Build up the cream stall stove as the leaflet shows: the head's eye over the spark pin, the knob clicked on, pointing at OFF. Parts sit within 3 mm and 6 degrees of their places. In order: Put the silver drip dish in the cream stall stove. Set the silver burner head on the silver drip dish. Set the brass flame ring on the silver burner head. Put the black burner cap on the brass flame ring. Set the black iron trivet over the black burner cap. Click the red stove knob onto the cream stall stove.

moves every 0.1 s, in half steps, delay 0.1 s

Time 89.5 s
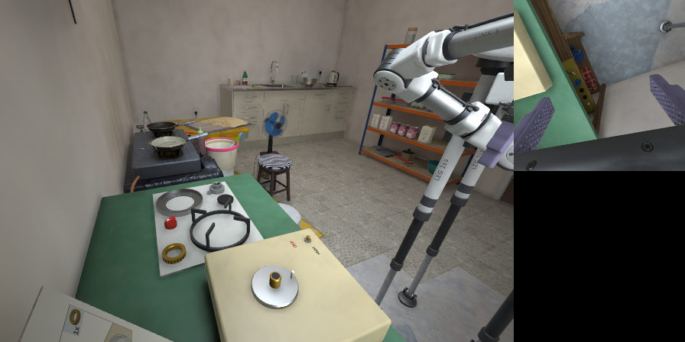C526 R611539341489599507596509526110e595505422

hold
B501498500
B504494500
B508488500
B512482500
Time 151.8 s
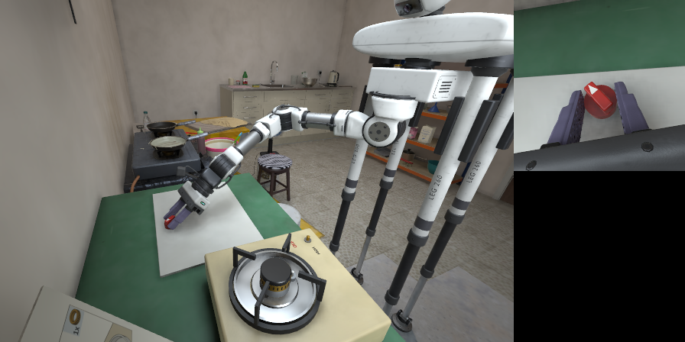C526 R436614386435561455443500582035e528553481

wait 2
R500490500
R500478500500502500500
R502460499500504500500
R508444498500508500500e499466503
R520428494500512500500
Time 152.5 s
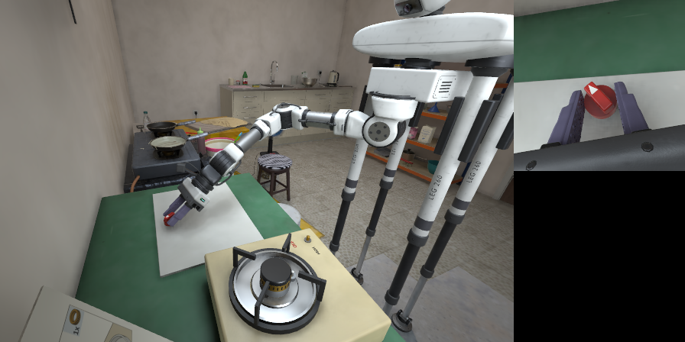C526 R437608385434561456445500583035e528548481

R535418489500516500500
R557424484500520500500
R572436479500522500500
R583450473500522500500e495474491
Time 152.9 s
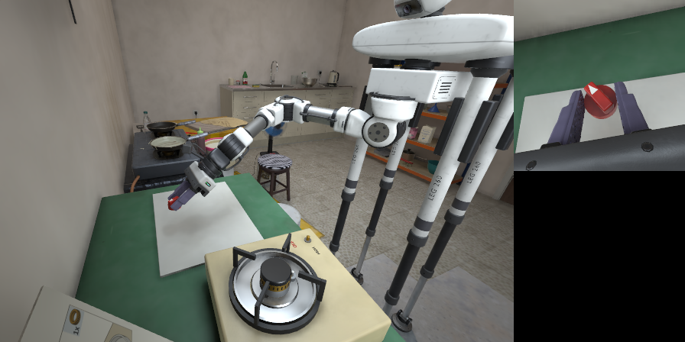C526 R448590382429561466458501591035e530543483

R589462472502522499500e489476483
R595474471503522501500e483486475
R597482471501524502500e475492459
R598490468500526500500e467492449
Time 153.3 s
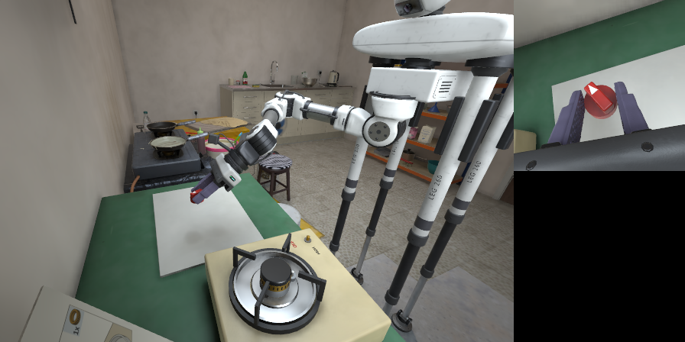C526 R465584377424561477471500596035e526539478

R598494468500524500500e464492433
R599498470502524499500
R599500470502524499500e460492413
R601502469502524499500e464464390
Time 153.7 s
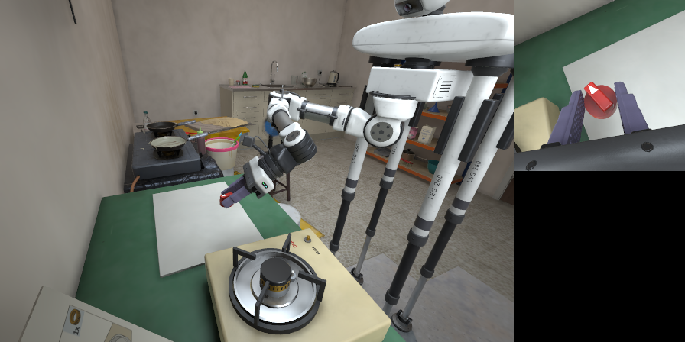C526 R489583370421561492490500600035e519538463

R601504469502524499500e473432377
R601504469503524501500e482420368
R601508469502522499500e496422360
R599510470500520500500e508432361
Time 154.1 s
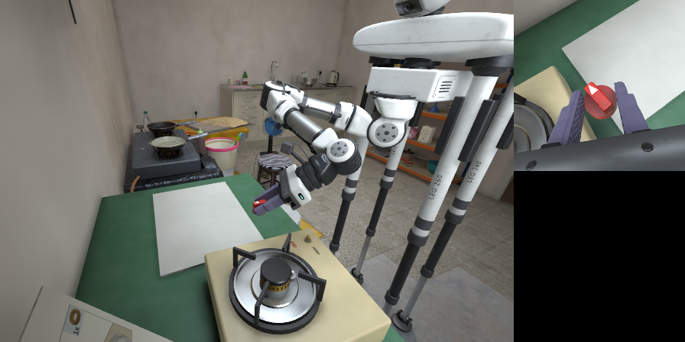C526 R507583364421561504505499600035e515523437

R591512472500518500500e515452371
R576516477502514499500e517472393
R556518483501512497500e515496418
R535518489e511502447
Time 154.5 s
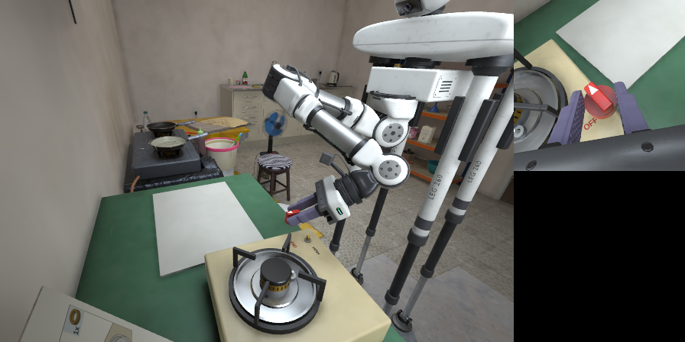C526 R526587359422561514518499598035e518516414

R519516493500504500500e508498467
R508510498500502500500e505496484
hold
hold
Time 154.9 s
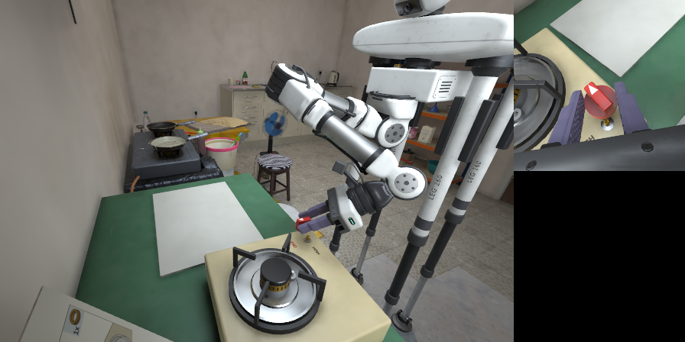C526 R529589358423561516520499598035e519516410

hold
hold
R504504498
R505506497
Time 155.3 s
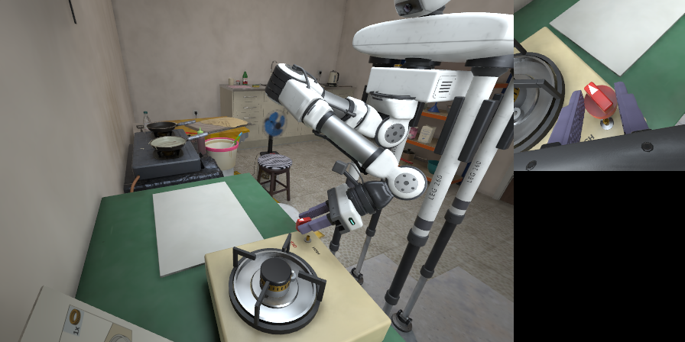C526 R529589358423561516519499598035e519516409

R506508499
R506508499
R508508498
R508508498500498500500
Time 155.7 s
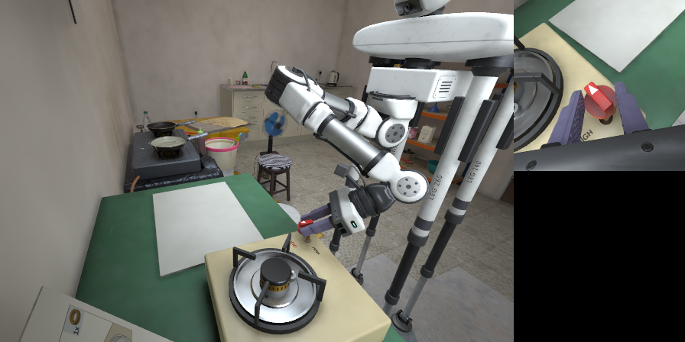C526 R531591357423561516519499598035e519517407

R508508498
R508508498
R508510498
R506510499
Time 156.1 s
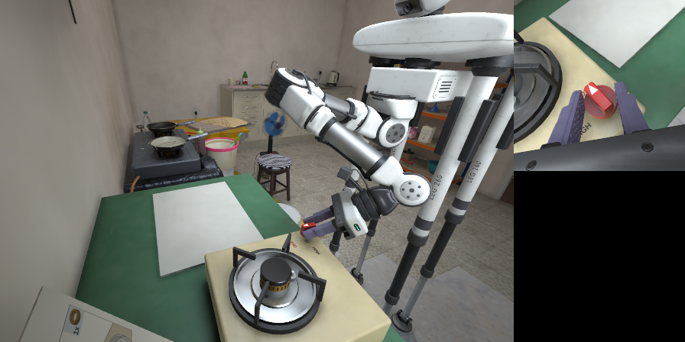C526 R533593357423561515519499598035e519519405

R502510499
R500510500
R500512500e502496495
R502512499e506486490
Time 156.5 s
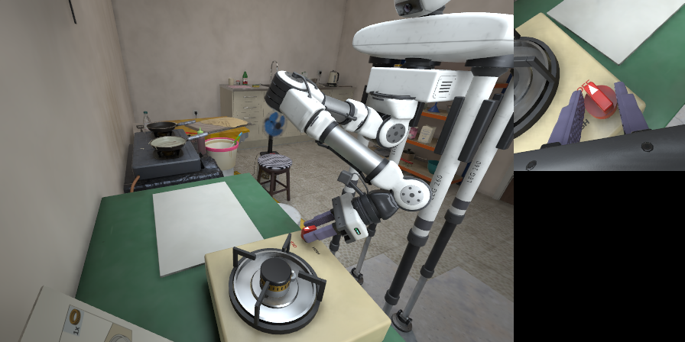C526 R533595357423561515519499598035e519519404

R500510500e510484488
R500510500e507486492
R500512500e504492494
R500512500e500502496
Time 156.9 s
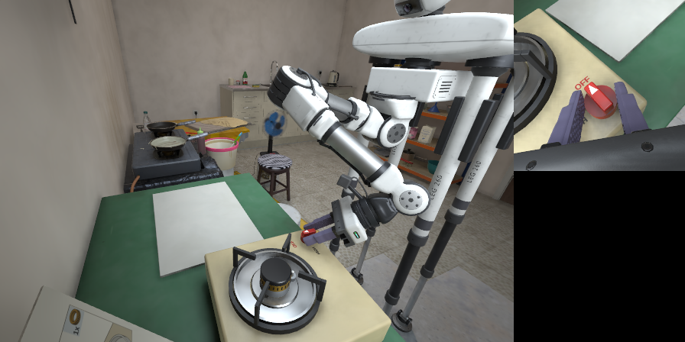C526 R533597357422561515519500598035e521517402

R500516500499500498500
R500518500
hold
hold
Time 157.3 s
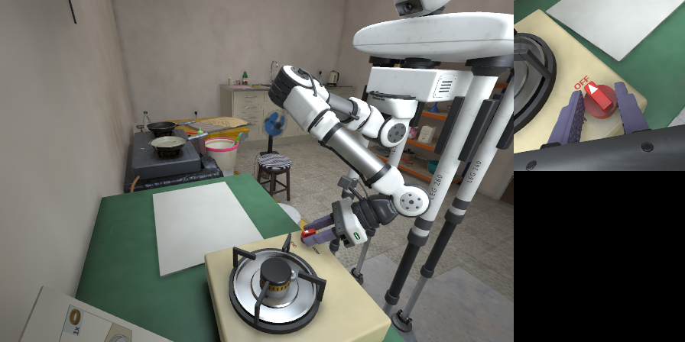C526 R533598357422560515519500598035e521517401

hold
R500510500
R500504500
R500500500
R500496500
R500494500
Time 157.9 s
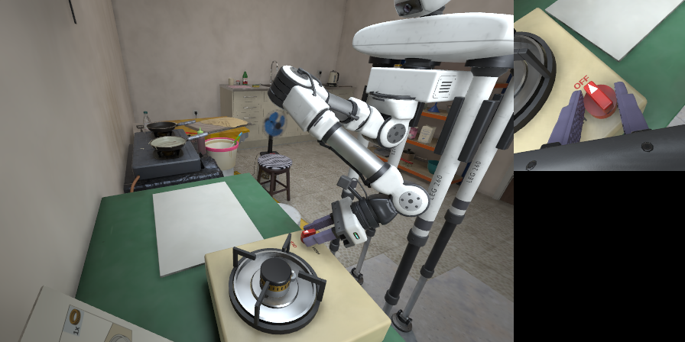C526 R533598357423562515519500598035e521517402

hold
hold
R500500500500500500500
hold
hold
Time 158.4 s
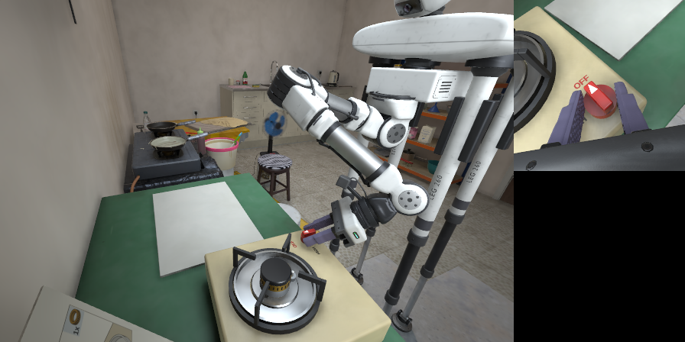C526 R533598357423562515519500598035e520517403

hold
hold
hold
hold
hold
R500500500500500500514
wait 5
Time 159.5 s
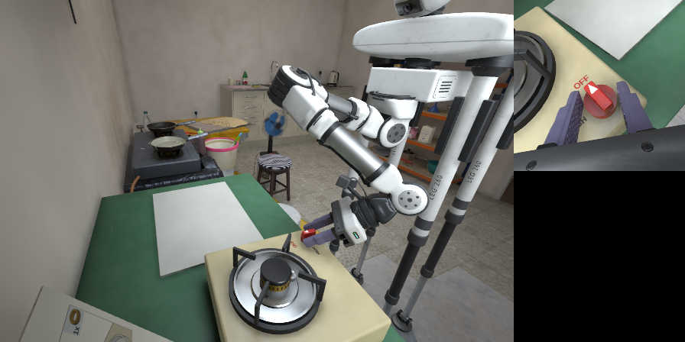C526 R533597357423562515519500598049e521517403

hold
hold
R500486500
R500470500501500502500
R500450500
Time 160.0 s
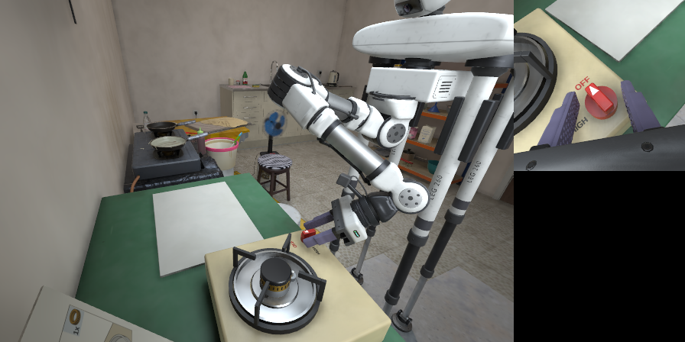C526 R533595357423562515519500598049e521515404

R500434500
R502416504
R505404506
R510408511498500501500
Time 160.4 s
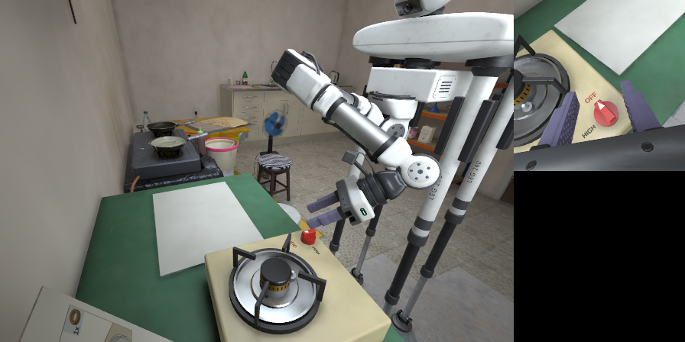C526 R534575358423562515519500598049e524504411

R511422512
R507446510
R504466507
R502484504
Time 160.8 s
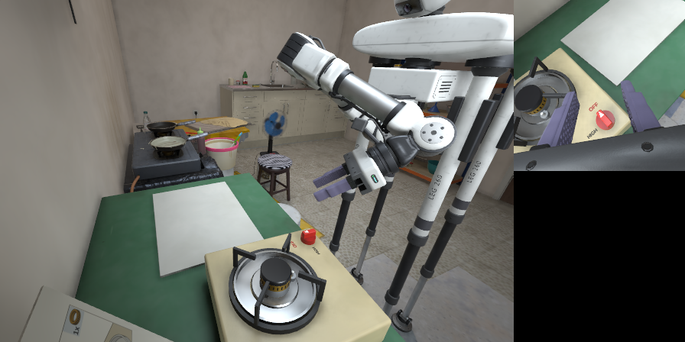C526 R535564360423562514518501598049e527498417

hold
hold
hold
hold
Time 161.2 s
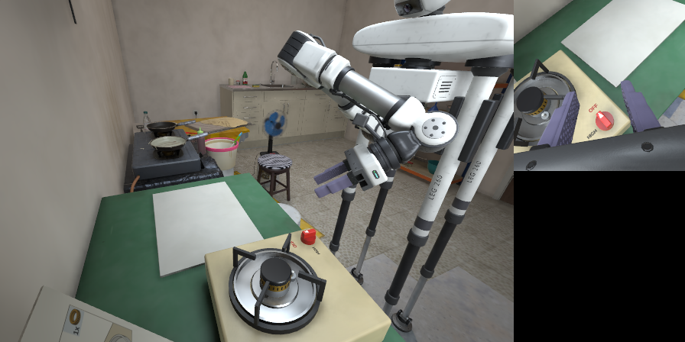C526 R535564360422562514519501598049e527497417

hold
hold
hold
hold
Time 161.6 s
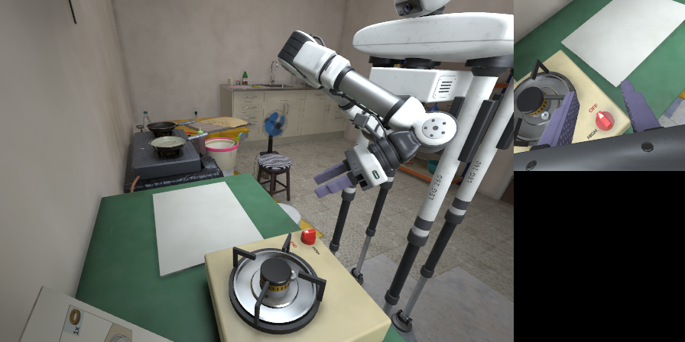C526 R535564360422562514519501598049e527497417

done
